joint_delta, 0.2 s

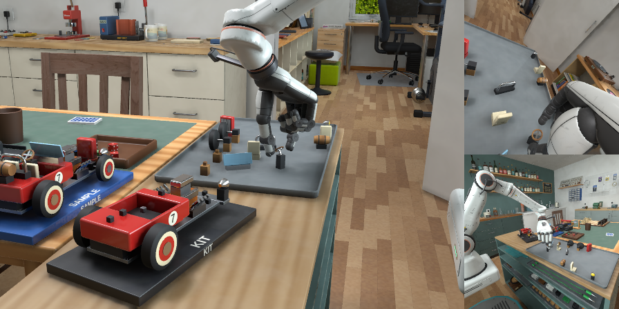R joints 4 24 99 -61 94 102, 550 -158 808, -1 1 -100, -53 -85 0, 23, tips 21 35 177, 21 99 178, 9 62 105, -14 57 94, -31 55 85. Torso joints 363. Base. Camera 304 948 1137, 30 -91 -30, -95 -31 1

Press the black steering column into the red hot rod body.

R500500500500500500496t500505500i500496500m500500500r500500500l500500500 B500500500
